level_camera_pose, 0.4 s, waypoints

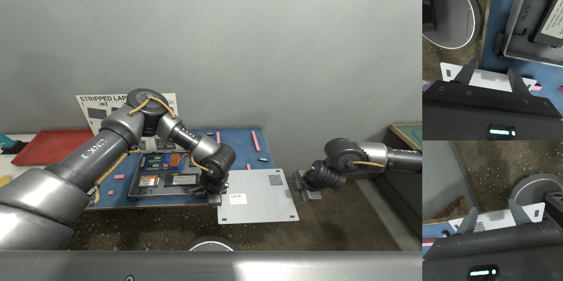R 353 626 231, -3 100 9, 4 9 -99, 68. L 13 628 217, 2 100 10, -4 -10 99, 70. Base. Head 0 50. Camera 642, 0 77 64, 100 0 0
R588656308497600509504509401068 L503657304502600510496490599070 B500500500 E500500

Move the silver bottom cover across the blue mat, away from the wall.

R586657308495600508505508400068 L505658304505599509497492600069
